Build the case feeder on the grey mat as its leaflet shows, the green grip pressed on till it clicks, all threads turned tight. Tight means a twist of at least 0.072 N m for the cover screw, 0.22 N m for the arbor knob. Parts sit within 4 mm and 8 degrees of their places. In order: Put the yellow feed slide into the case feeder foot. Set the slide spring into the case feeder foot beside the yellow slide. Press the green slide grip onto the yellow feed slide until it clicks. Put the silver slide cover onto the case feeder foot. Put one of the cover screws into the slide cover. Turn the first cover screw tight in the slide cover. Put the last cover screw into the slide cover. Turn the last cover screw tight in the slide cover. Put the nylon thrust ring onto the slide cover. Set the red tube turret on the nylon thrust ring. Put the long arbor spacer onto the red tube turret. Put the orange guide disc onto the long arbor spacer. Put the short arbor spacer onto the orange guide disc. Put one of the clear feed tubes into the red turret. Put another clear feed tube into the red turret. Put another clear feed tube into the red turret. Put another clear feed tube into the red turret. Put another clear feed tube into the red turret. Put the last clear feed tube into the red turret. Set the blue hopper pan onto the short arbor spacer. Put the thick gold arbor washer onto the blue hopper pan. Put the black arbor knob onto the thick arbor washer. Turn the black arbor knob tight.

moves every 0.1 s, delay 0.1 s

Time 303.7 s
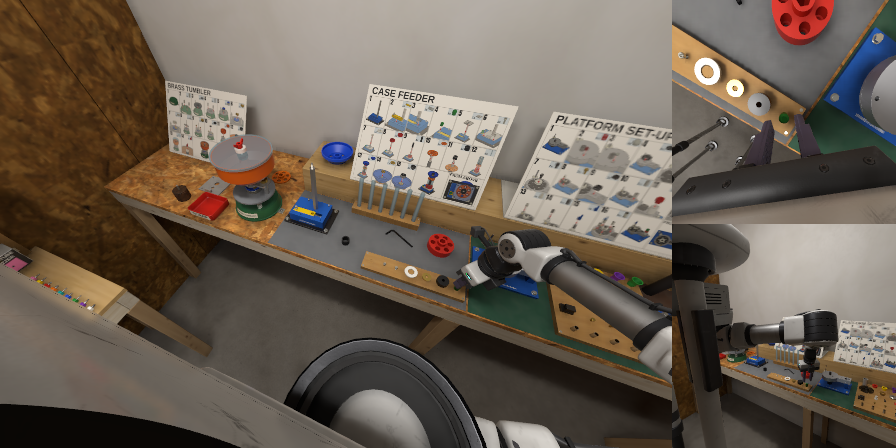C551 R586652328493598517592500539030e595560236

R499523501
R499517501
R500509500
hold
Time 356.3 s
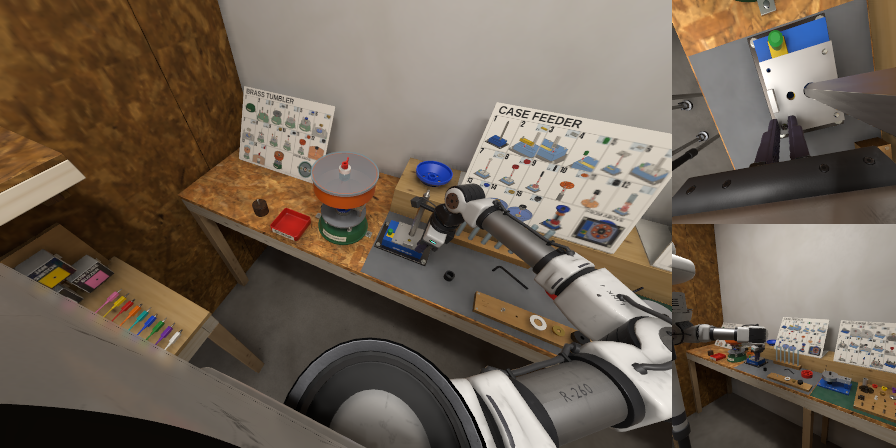C551 R562652357482598508542500591013e594579266

R500500500500518500496
R501500501500540500500e502496491
R502500501500553500500
R502500501500558500497e502493492
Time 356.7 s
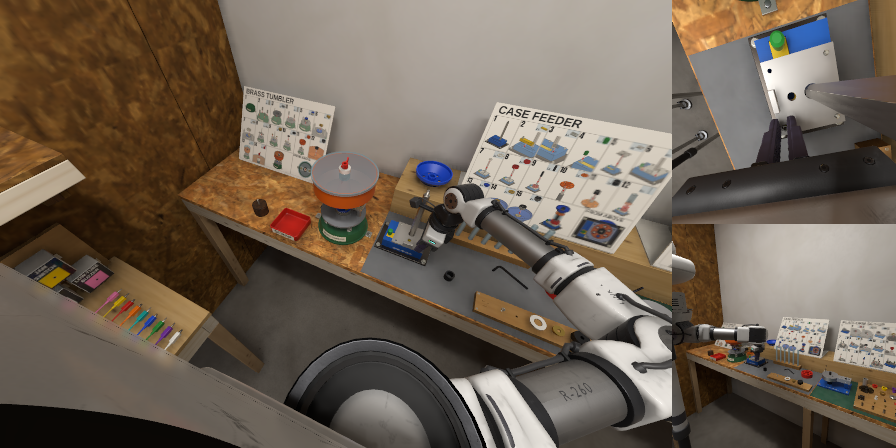C551 R562652357484598511556500583009e595578265

R502500501500559500500
R502500500500560501500
R502500500500561501500e499498506
R502500499501560501500
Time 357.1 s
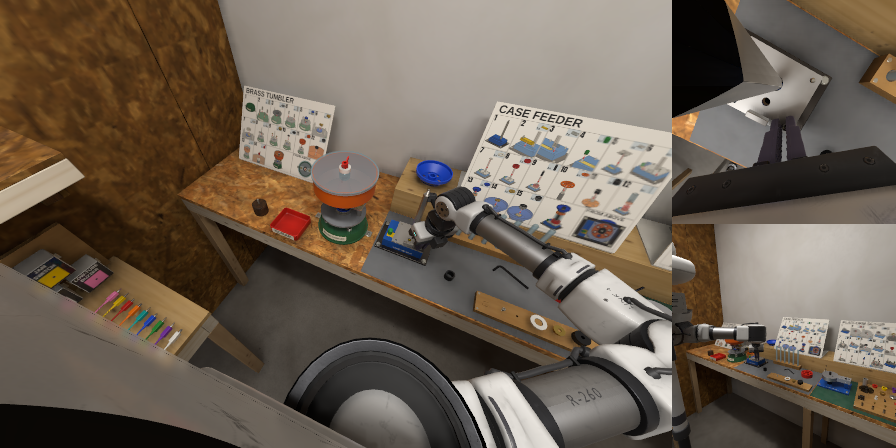C551 R564652358498598519599499514008e595576264

R502500499500558501500
R501500499500548501500e497504513
R500499499500536501500
R500499499500520500500
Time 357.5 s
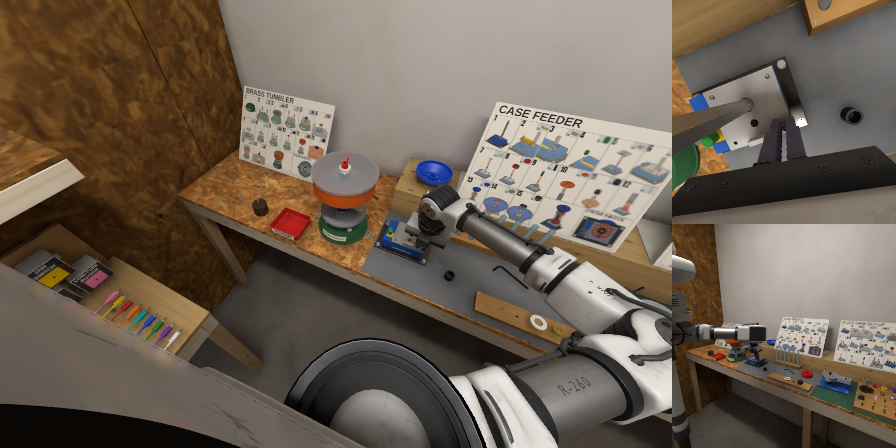C551 R565652357512598515579500439008e594577268

hold
hold
hold
R499499500500488501505
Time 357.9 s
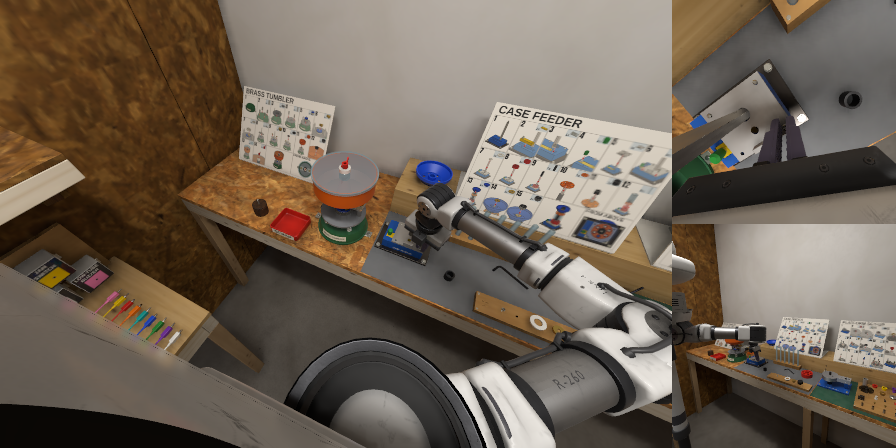C551 R565652357515598513567499426008e594578270

R498499500500474501500
R498500501500458500500e503493488
R497500500500447500500
R497500500499441500500
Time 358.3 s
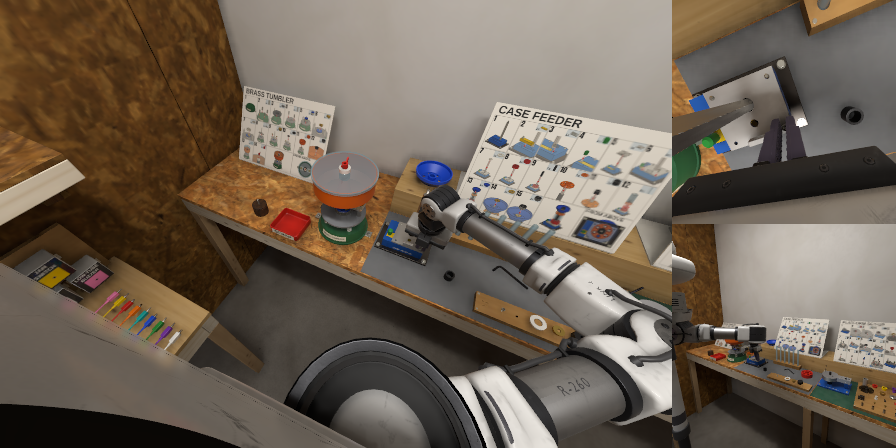C551 R564652358507598518592500462013e595577266

R498500500499440500500e502499491
R498500500500440499500
R499500499500440499500e500501500
R498499499500440500500
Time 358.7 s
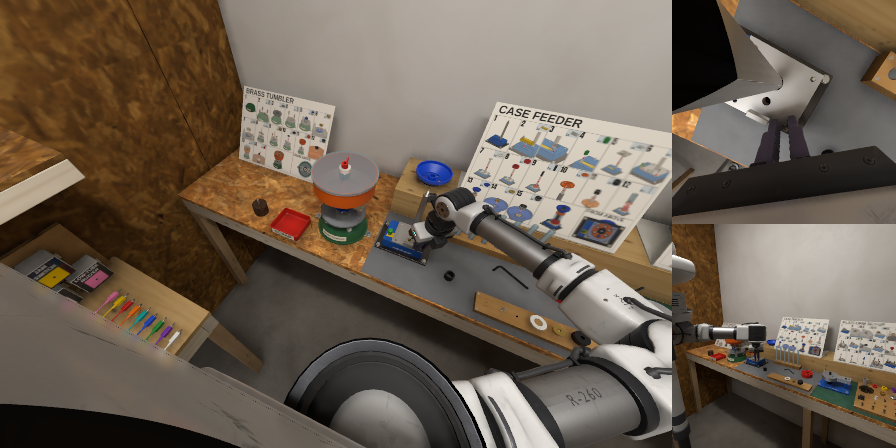C551 R563652357494598518594500534013e595576264

R498500499500442500500e498502510
R498501499500452500500
R499500499500466500496
R500500499500492500500
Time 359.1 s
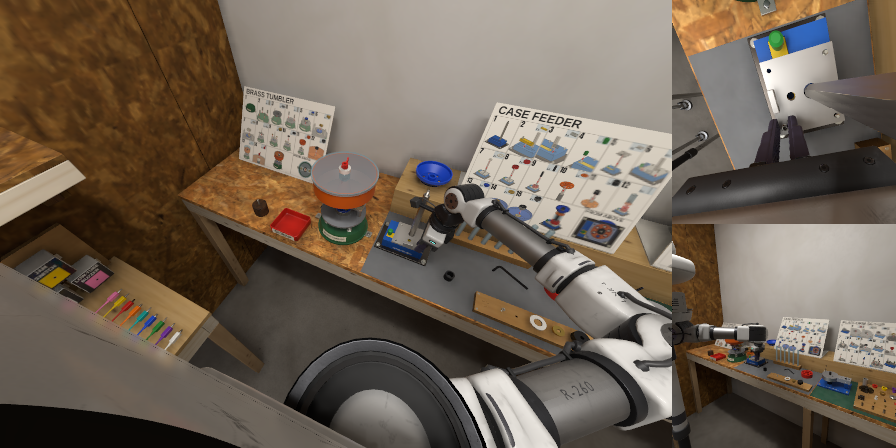C551 R562652357482598507537500593013e594578267

R501500500500517500496e501497496
R502500501500540500500
R502500502500553500500
R502500501500559500497e501495494
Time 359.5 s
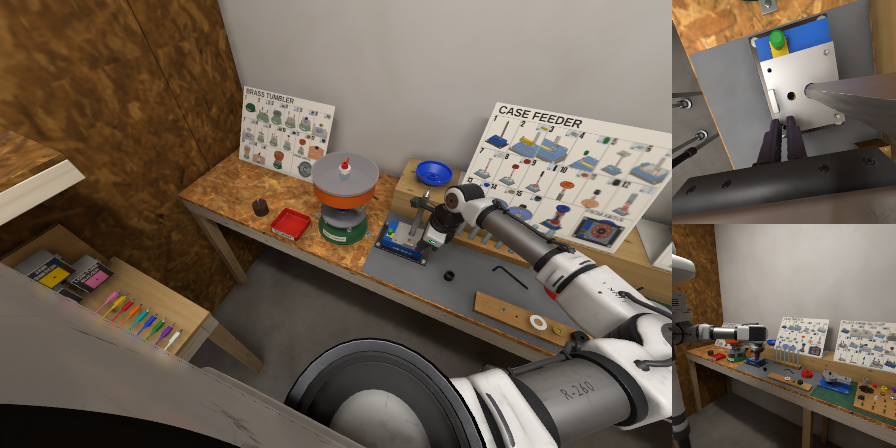C551 R563652357484598511555500583009e595577266

R502500501500560500500
R502500501500560501500e500493502
R502500500500560501500
R502500500500560501500
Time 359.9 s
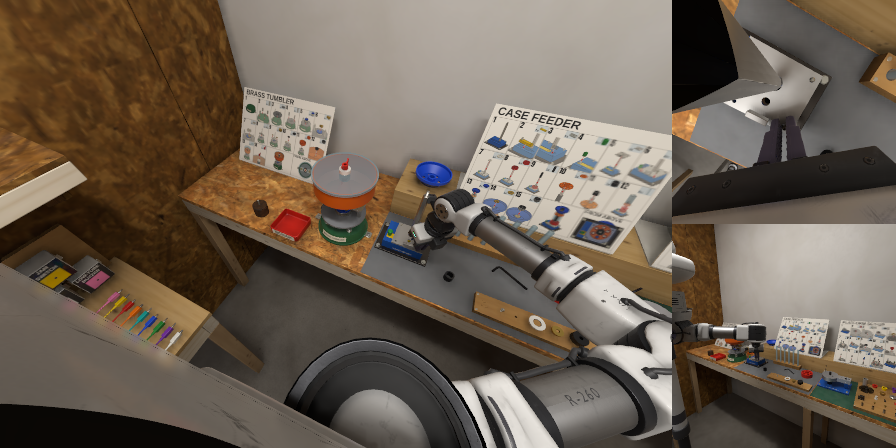C550 R564652358500598519600500503008e595575265

R502500499501558501500e497502513
R501499499501548500500
R501499499500533500505
R500499500500508501500
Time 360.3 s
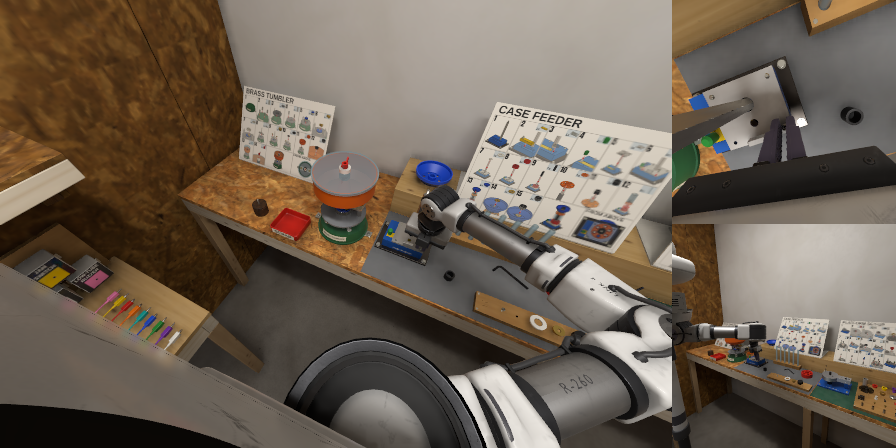C551 R565652357513598514576499435008e594576269

R499499501500483501500
R498500501500460500500e503495488
R498501500500447500500
R498500500500441500500
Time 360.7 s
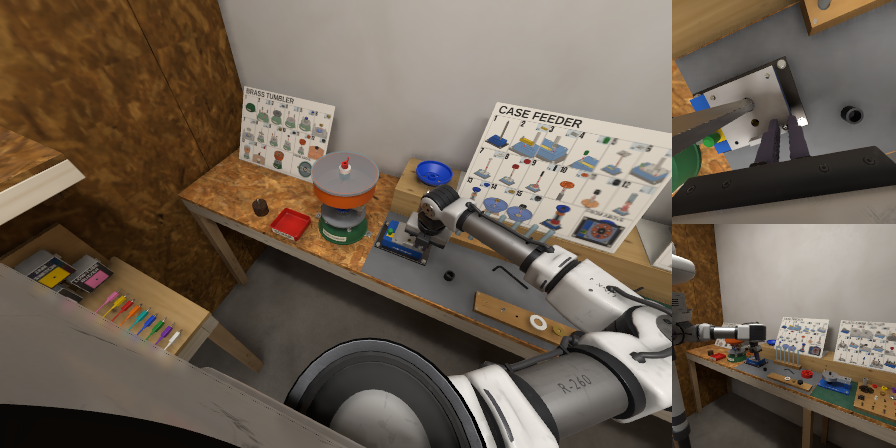C551 R564652358508598517592500462013e595575266

R498500500499440500500e502499491
R497500500500440500500
R498500500500440500500e500501500
R498500499500440500500
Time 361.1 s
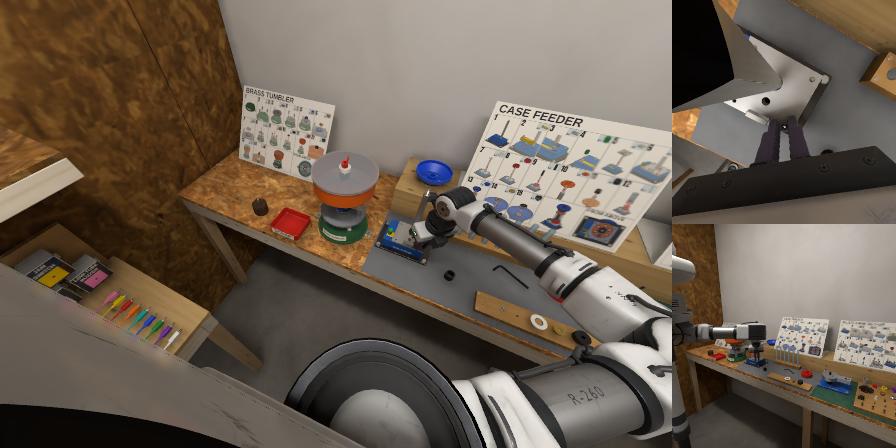C551 R563651358494598518594500534013e595575264

R498500498500442499500
R498501498500452499500e498503510
R499500499500466500496
R500500500500492500500
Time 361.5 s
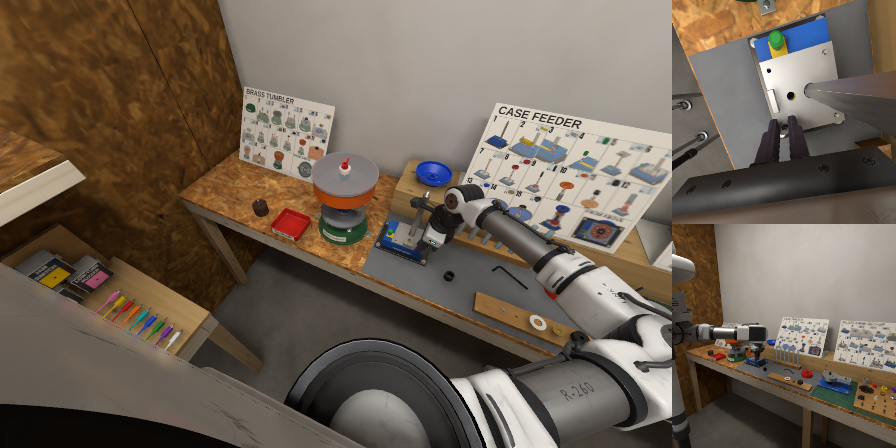C551 R562652357482598507537500593013e594577267

R500500501500517500496
R501500501500540500500e502495491
R502500501500553500497
R502500501500559500500e502491492
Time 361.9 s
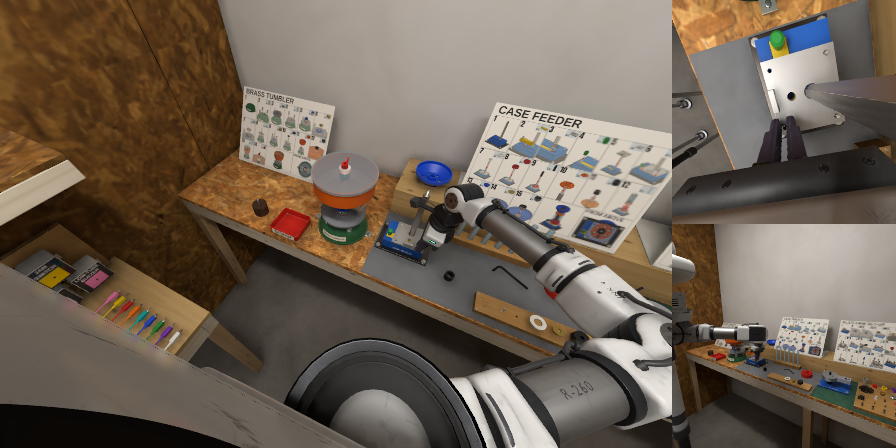C551 R563652357484598511555500583009e595577266

R502500501500560500497
R502500500500560501500
R502500499500560501500
R502500499500560501500e498499510
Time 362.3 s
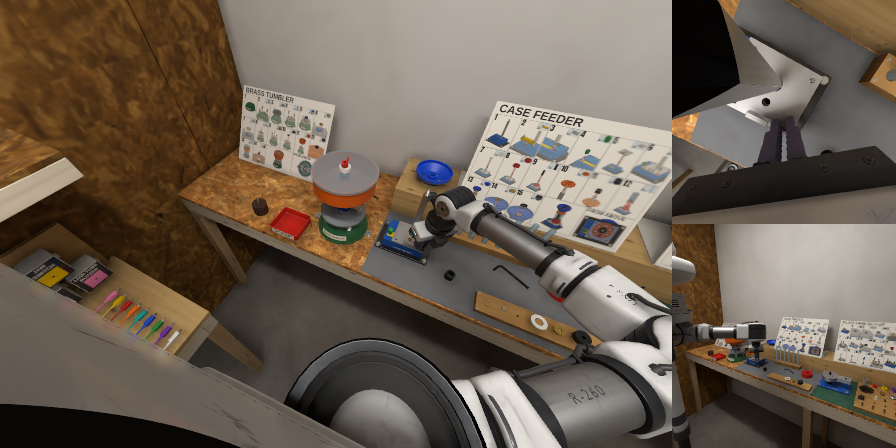C551 R564651358498598519599500514008e595574264

R502500499500558501500
R501500498500548500500
R500500499500535500500e498503509
R499500499500519501500
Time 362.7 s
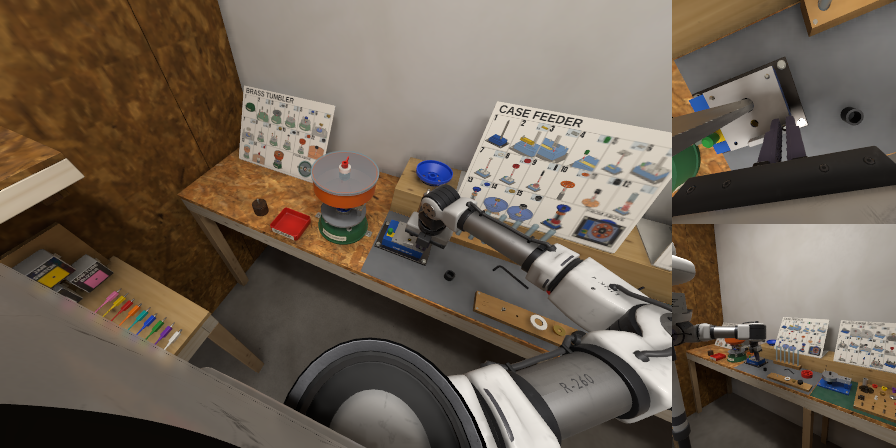C551 R565652357513598514576499434008e594575270

R499500499500507501500
hold
hold
R498500500500488500505
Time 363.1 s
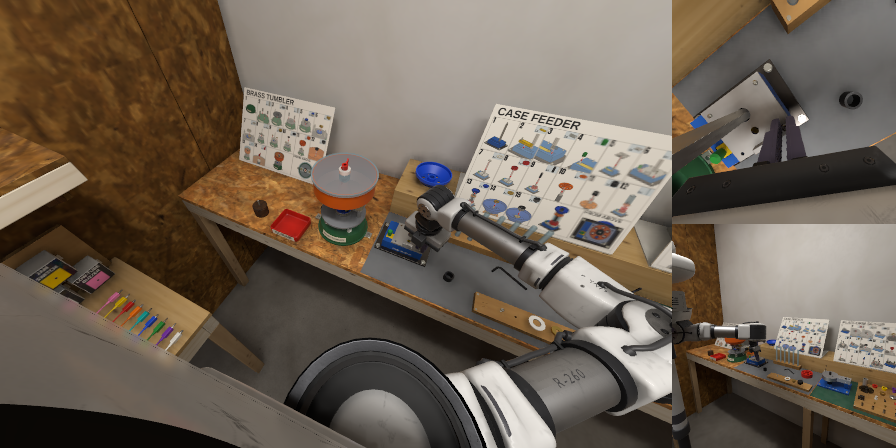C551 R565653357514598513567500426008e594577270

R498500500500474500500
R497500500499458500500e503493489
R497500500499446500500
R498499501499440500500
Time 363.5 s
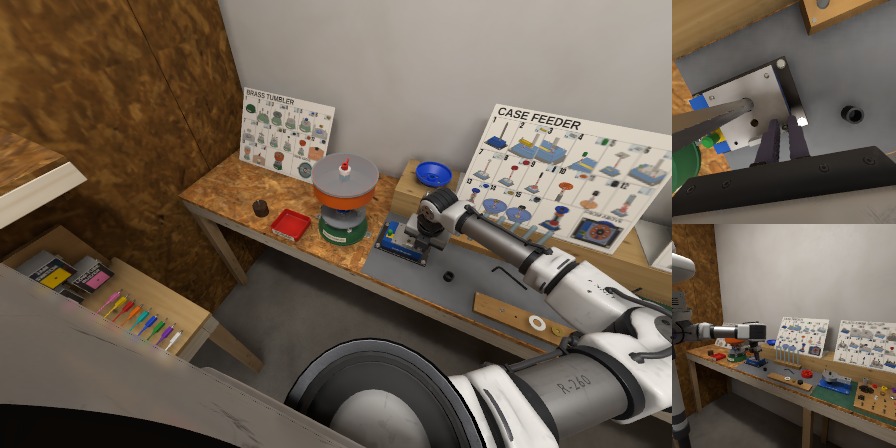C551 R564652357508598518592500461013e595574266

R498500501499440500500e502499491
R498501500500440500500
R498500499500440500500
R498500498500440500500e499503505
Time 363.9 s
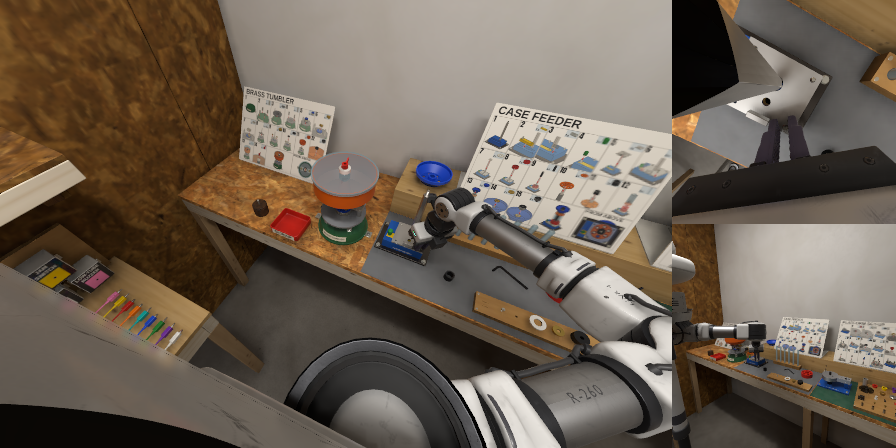C551 R563652358494598518594500534013e595575264

R498500498500442499500
R499500499500451499500
R499500499500466500496
R500500500500492500500e499499504
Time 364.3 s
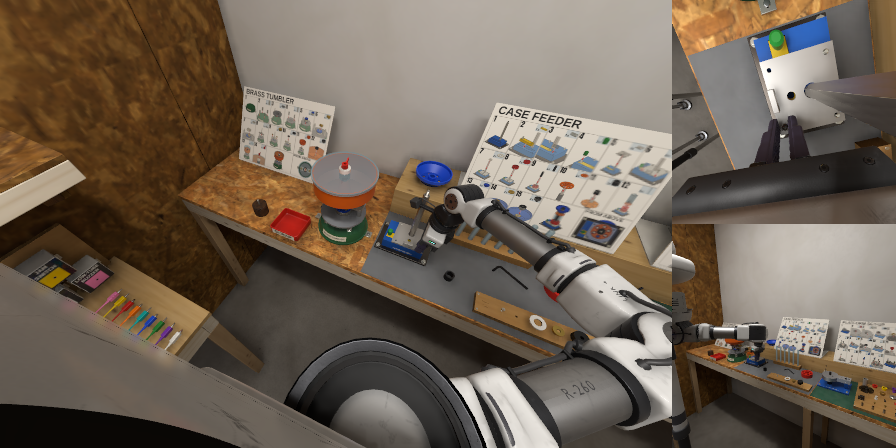C551 R563652357482598507536500593013e594577267

R500500500500518500496
R501500501500540500500e502493492
R502501502500553500497
R502500501500559500500
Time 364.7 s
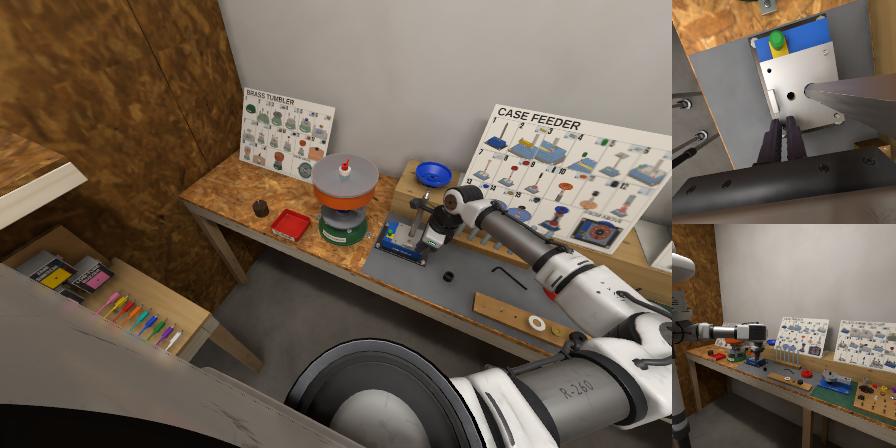C550 R563653357484598511555500583009e595576266

R502500501500560500500
R502500500501560501500e500495501
R502500500501560501500
R502500499500560501500
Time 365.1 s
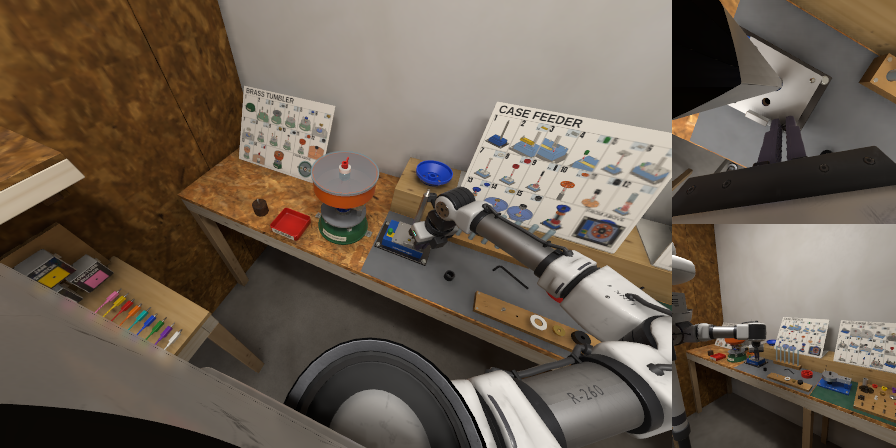C551 R564652358500598520600499503008e595573265

R502500499500558501500e497500514
R501500499500548501500
R500500499500533500505
R499500499500508500500
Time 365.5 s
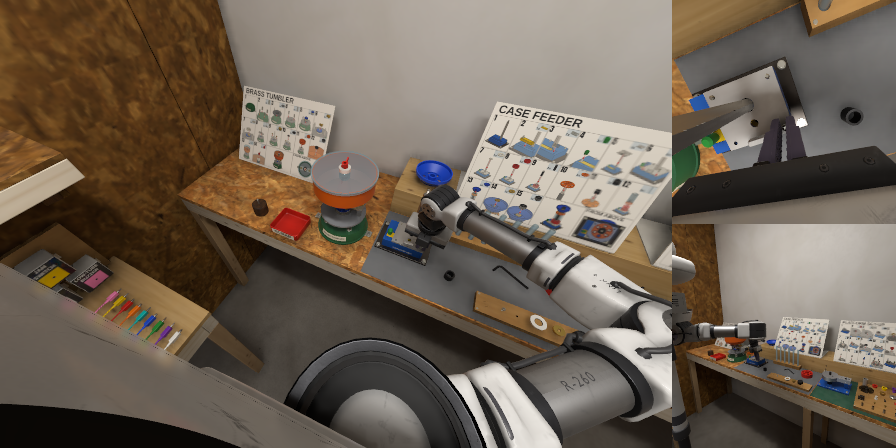C551 R565652357512598515580500439008e594574269

R498500500500483501500
R498500500499460501500e503495488
R497500500499446500500
R498500501500441500500e503495488
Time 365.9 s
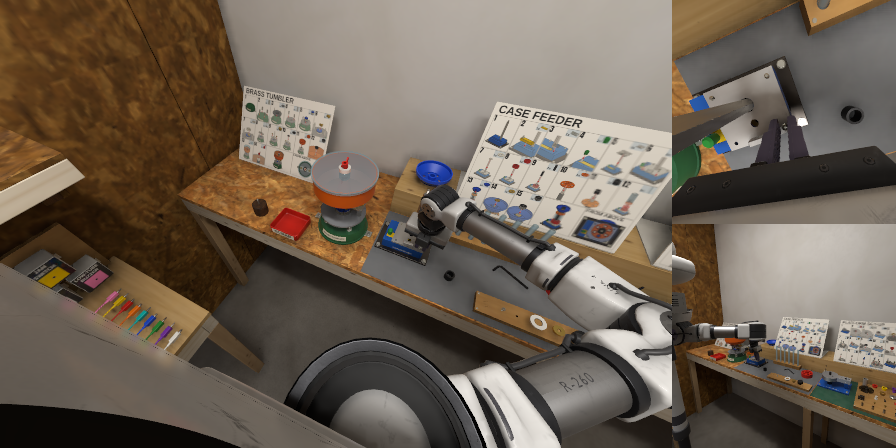C551 R564652357508598517592500461013e595574266

R498501501500440500500
R498500500500440500500
R497500499500440500500e500505500
R498500498499440500500
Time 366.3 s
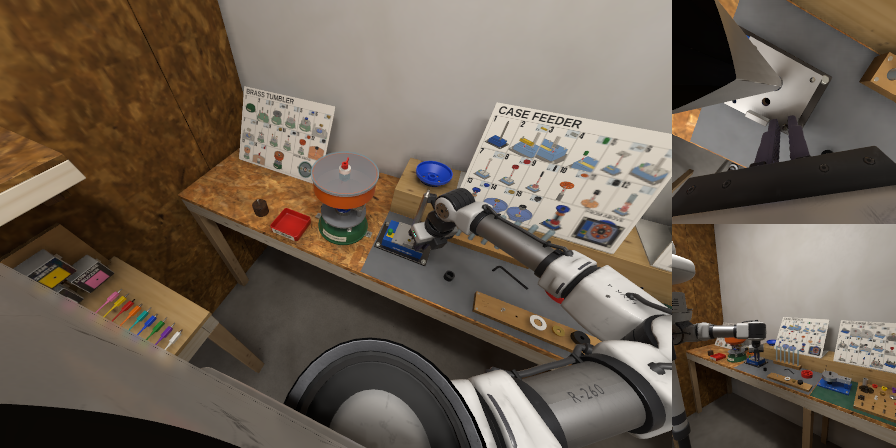C551 R563652358494598518594500534013e595574264

R499500498500442499500e498503510
R498500499500451500500
R499500499500466500496
R500500500500492500500
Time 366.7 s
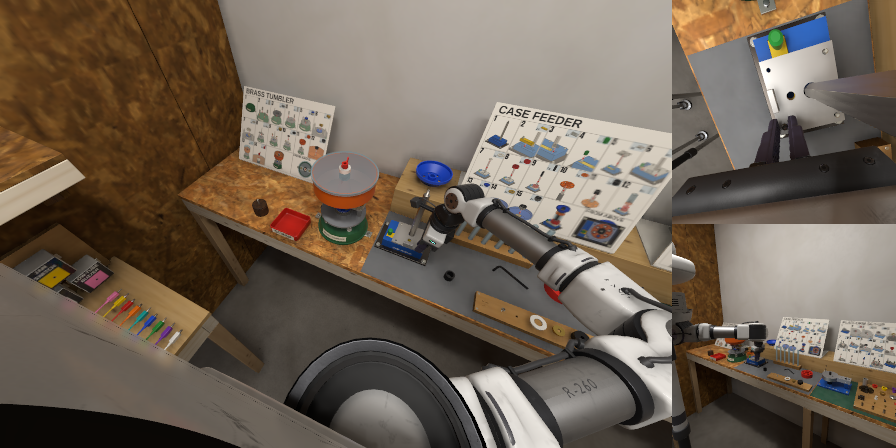C551 R562652357483598508542500591013e594576267

R501500501500518500496
R501500501500540500497e502494491
R502500502500553500500
R502500501500559500500e502489493
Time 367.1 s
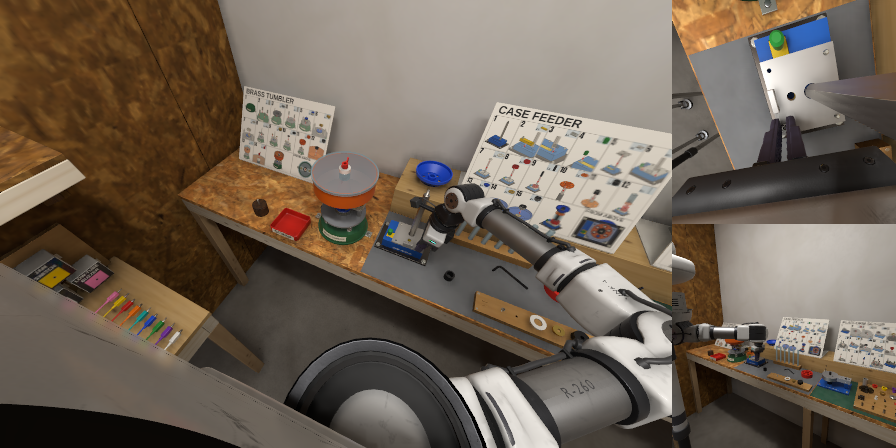C550 R563652357484598511555500583008e595576266

R502500501500560500500
R502500500500560500500
R502500500500560500500e500500506
R502500499501560501500e498499510
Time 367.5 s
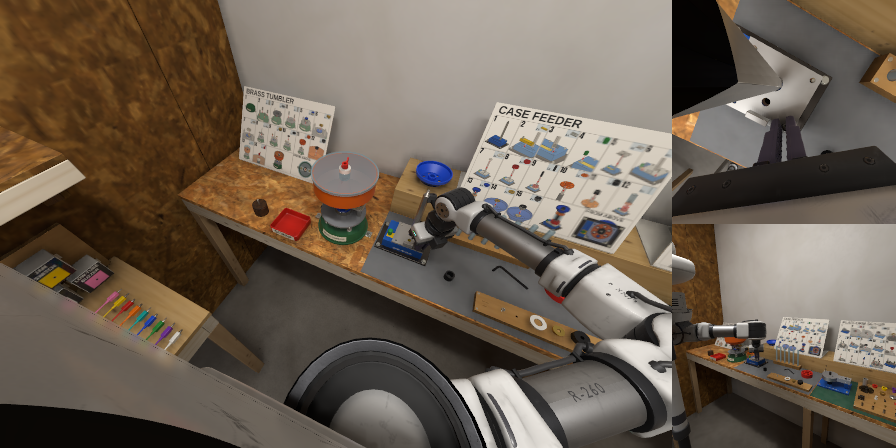C551 R564652358498598519599500514008e595573265

R502500499501558501500
R501500499500548501500e498501512
R500500499500536501500
R500500499500520500500
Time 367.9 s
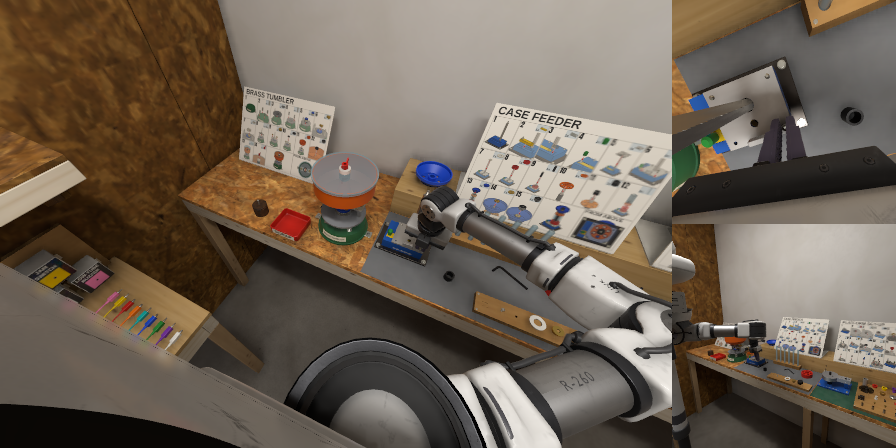C551 R565652357513598514576500435008e594573270

hold
hold
hold
R498500500500488501505
